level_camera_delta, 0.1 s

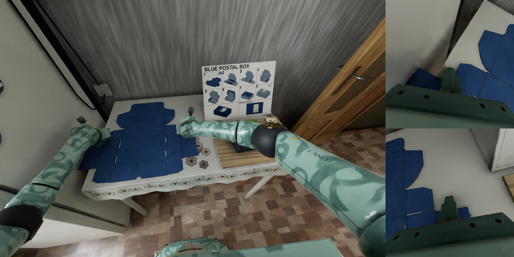R -31 569 493, -9 78 62, 99 1 13, 0. L -471 569 438, -29 78 56, 89 0 46, 0. Base. Head -6 49. Camera 1335, 0 75 66, 100 0 0

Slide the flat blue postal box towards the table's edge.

R500503488498500500501 L497504487498500500501
